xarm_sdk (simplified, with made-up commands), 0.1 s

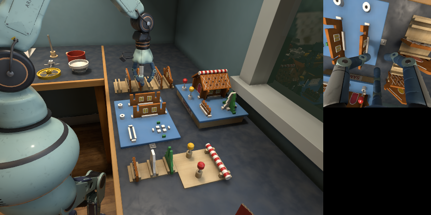R 291 -328 109, -7 -2 -100, 100 5 -7, 37, tips 0 -26 147, 23 14 147, -23 13 146. Base. Camera -493 -479 532, 81 6 -58, 11 -99 5
arm.set_servo_cartesian([291.0, -328.0, 109.1, -176.2, 1.2, 93.2])
arm.set_gripper_position(223)
arm.move_thumb(0.0, -26.3, 146.6)
arm.move_index(23.1, 13.7, 146.6)
arm.move_middle(-23.2, 13.2, 146.1)
base.move(0.0, 0.0, 0.0)

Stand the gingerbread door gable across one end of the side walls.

arm.set_servo_cartesian([319.5, -318.1, 114.8, -176.9, 0.6, 75.2])
arm.set_gripper_position(224)
arm.move_index(23.2, 13.9, 146.7)
arm.move_middle(-23.9, 13.5, 146.3)
